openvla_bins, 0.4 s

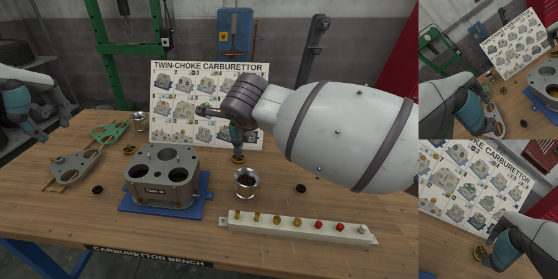R 95 23 610, 3 77 63, 30 -61 73, 11, tips 21 36 153, 23 80 155, 8 55 93. L -367 -29 454, 1 80 59, -19 59 -79, 23, tips 21 -28 153, 23 -88 154, 9 -54 93. Camera 1284, -1 -81 -59

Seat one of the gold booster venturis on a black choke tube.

129 130 134 128 128 128 24 128 128 128 128 128 128 128 128 128 128 128 128 128 128 128 49 128 128 128 128 128 128 128 128 128
